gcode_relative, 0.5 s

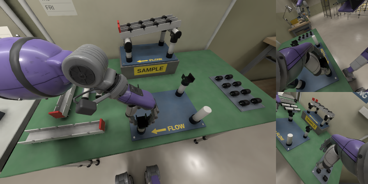R 249 -490 1097, 0 0 -100, 96 29 0, 45, tips 15 16 124, 24 77 126, 7 77 125, -10 40 66. L 275 -51 977, -25 1 -97, 3 100 0, 31, tips 15 -23 124, 24 -69 125, 6 -69 125, -10 -42 56. Base. Head -11 52. Camera 169 -15 1277, 60 -12 -79, -20 -98 0

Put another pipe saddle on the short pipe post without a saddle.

T1 G91 G1 X0.0 Y0.0 Z0.0 A0.0 B0.0 C0.0 S45.8
T2 G91 G1 X-0.2 Y-0.1 Z-11.6 A0.0 B0.0 C0.0 S16.5
